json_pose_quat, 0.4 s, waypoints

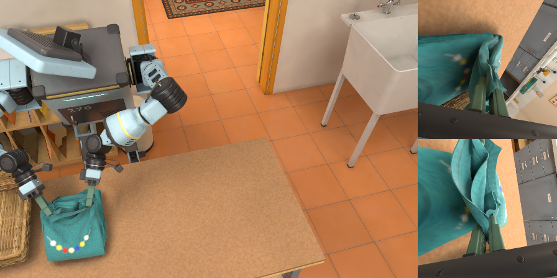R 546 -181 929, 66 35 -67, 69 6 72, 6. L 544 -43 930, 69 -34 -63, 69 6 72, 7. Base. Camera 1325 190 2048, -64 17 -75, 25 97 0
{"right": {"position": [0.546, -0.181, 0.929], "rotation": [0.161, 0.573, 0.711, 0.374], "gripper": 0.006}, "left": {"position": [0.544, -0.043, 0.930], "rotation": [0.399, 0.666, 0.611, 0.155], "gripper": 0.007}, "base": [0.000, 0.000, 0.000]}

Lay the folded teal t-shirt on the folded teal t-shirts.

{"right": {"position": [0.512, -0.184, 0.903], "rotation": [0.185, 0.559, 0.703, 0.399], "gripper": 0.004}, "left": {"position": [0.511, -0.047, 0.903], "rotation": [0.421, 0.661, 0.595, 0.181]}}
